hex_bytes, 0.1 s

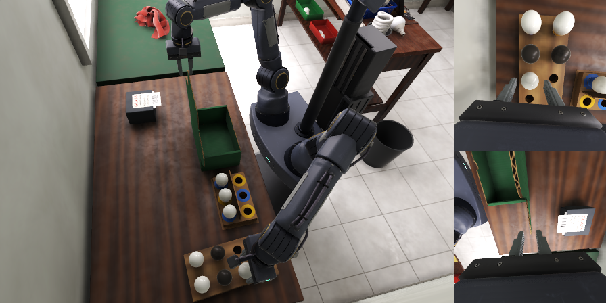R -118 704 821, 1 100 0, -98 1 -22, 25. L 98 846 173, -21 98 -5, -23 0 97, 58. Camera 944, 4 83 56, 100 -5 0

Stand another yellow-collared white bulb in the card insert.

800800800800800800C5C7EA7F985780080080079A
